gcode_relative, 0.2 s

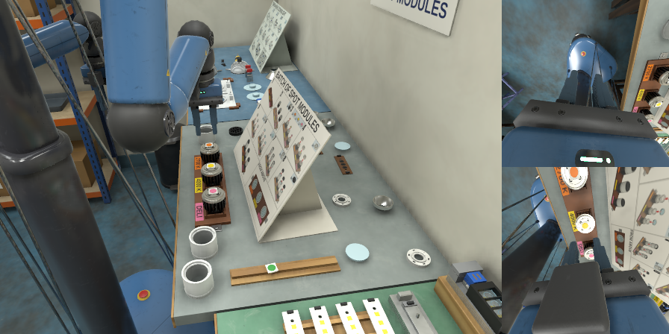R 239 -135 185, 0 0 -100, 68 -73 0, 30. L 198 209 184, 0 0 -100, 46 -89 0, 30. Base. Camera -343 -717 605, 66 51 -56, 59 -81 -4

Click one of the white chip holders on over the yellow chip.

T1 G91 G1 X3.4 Y-5.3 Z12.4 A-0.6 B-0.4 C-1.5 S62.1
